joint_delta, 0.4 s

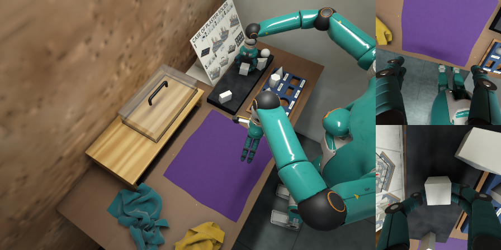R joints 88 65 -91 67 -77 72 17, 562 -383 82, 0 0 -100, -100 -3 0, 41, tips 0 -29 145, 12 29 146, -12 29 147. L joints 121 67 -91 106 -64 86 -29, 431 170 297, 0 0 -100, 1 -100 0, 126, tips 0 75 145, 12 -74 147, -12 -74 147. Torso joints 475. Base. Camera 469 633 1121, 21 -47 -86, -93 -36 -4

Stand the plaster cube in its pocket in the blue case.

R547532513535507553519485t500515495i500488497m500487497 B500500500
